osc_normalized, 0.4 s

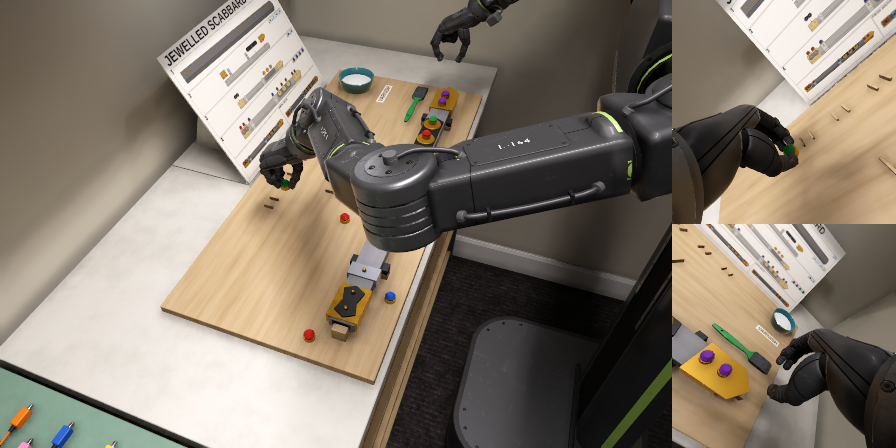R 431 -385 125, 0 0 -100, 100 1 0, 28, tips 12 19 104, 20 59 105, 6 60 105, -9 34 55, -18 33 50. L 618 112 95, 0 0 -100, -100 -1 0, 11, tips 13 -27 104, 20 -51 105, 6 -51 105, -9 -35 47, -18 -35 43. Base. Camera 237 763 744, 28 -64 -71, -93 -37 -3

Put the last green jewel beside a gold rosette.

[0.000, 0.000, 0.000, 0.000, 0.000, 0.000, 0.29, 0.000, 0.000, 0.000, 0.000, 0.000, 0.000, 0.000, 0.000, 0.000, 0.000, 0.000, 0.000, 0.000, 0.000, 0.000, -0.402, -0.432, 0.002, -0.016, -0.005, 0.004, 1.00, 0.000, 0.000, 0.000, 0.000, 0.000, 0.000, 0.000, 0.000, 0.000, 0.000, 0.000, 0.000, 0.000, 0.000, 0.000, 0.000, 0.000, 0.000]
